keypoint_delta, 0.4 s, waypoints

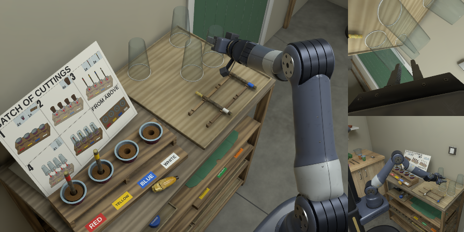R 149 966 1083, -45 43 78, -87 -42 -26, 28. Base. Camera 1139, 1 79 61, 100 -1 0

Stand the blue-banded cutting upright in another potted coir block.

R604557490462490490470520457 B500500500
